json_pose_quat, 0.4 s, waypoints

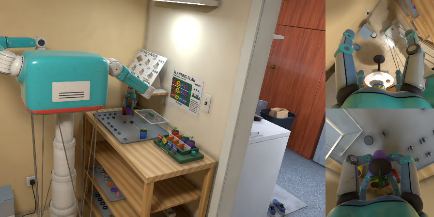R 340 -581 122, 0 0 -100, 100 7 0, 46, tips 0 -30 123, 30 0 123, 0 30 123, -30 0 123. L 415 51 365, 0 0 -100, 0 -100 0, 126, tips 0 73 123, 73 0 123, 0 -73 123, -73 0 123. Base. Camera -1573 418 872, 78 -54 -32, -53 -84 12
{"right": {"position": [0.340, -0.581, 0.122], "rotation": [0.000, -0.684, -0.730, 0.003], "gripper": 0.046, "thumb": [0.000, -0.030, 0.123], "index": [0.030, 0.000, 0.123], "middle": [0.000, 0.030, 0.123], "ring": [-0.030, 0.000, 0.123]}, "left": {"position": [0.415, 0.051, 0.365], "rotation": [0.000, 1.000, 0.000, -0.002], "gripper": 0.126, "thumb": [0.000, 0.073, 0.123], "index": [0.073, 0.000, 0.123], "middle": [0.000, -0.073, 0.123], "ring": [-0.073, 0.000, 0.123]}, "base": [0.000, 0.000, 0.000]}

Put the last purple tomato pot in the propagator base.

{"right": {"position": [0.276, -0.574, 0.198], "rotation": [0.004, -0.731, -0.682, 0.003], "gripper": 0.031, "thumb": [0.000, -0.020, 0.120], "index": [0.016, 0.000, 0.119], "middle": [0.000, 0.015, 0.119], "ring": [-0.017, 0.000, 0.119]}}
